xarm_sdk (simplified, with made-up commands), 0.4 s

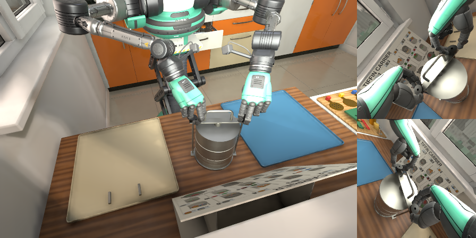R 593 -150 205, 0 0 -100, 94 33 0, 21, tips 14 28 124, 24 63 126, 6 64 125, -10 40 59, -21 40 53. L 653 -1 206, 1 1 -100, -78 63 0, 21, tips 15 -28 124, 24 -64 126, 6 -64 125, -10 -41 59, -21 -40 53. Base. Camera 987 -325 624, -68 22 -70, 35 94 -5
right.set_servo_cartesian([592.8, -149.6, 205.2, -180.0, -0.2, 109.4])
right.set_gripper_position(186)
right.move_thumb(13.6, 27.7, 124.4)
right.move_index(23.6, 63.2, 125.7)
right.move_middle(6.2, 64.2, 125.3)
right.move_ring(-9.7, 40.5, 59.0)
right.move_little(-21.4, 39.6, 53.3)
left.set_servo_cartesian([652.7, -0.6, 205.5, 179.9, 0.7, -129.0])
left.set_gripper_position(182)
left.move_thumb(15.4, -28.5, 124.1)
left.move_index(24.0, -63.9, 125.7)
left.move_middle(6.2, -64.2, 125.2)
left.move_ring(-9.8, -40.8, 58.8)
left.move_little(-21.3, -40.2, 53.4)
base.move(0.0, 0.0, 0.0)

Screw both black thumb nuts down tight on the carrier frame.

right.set_servo_cartesian([592.9, -150.3, 206.0, -180.4, 0.1, 70.6])
right.set_gripper_position(55)
right.move_thumb(14.9, 35.9, 122.5)
right.move_index(22.9, 59.8, 124.8)
right.move_middle(6.2, 60.6, 123.4)
right.move_ring(-9.8, 41.4, 57.6)
right.move_little(-21.3, 40.5, 52.2)
left.set_servo_cartesian([652.8, -1.1, 208.2, 180.1, 0.2, -163.3])
left.set_gripper_position(52)
left.move_thumb(15.6, -34.7, 122.8)
left.move_index(23.1, -58.7, 124.3)
left.move_middle(6.2, -60.8, 124.1)
left.move_ring(-10.6, -42.1, 57.6)
left.move_little(-21.0, -40.6, 52.8)
base.move(-0.2, 0.1, 0.0)
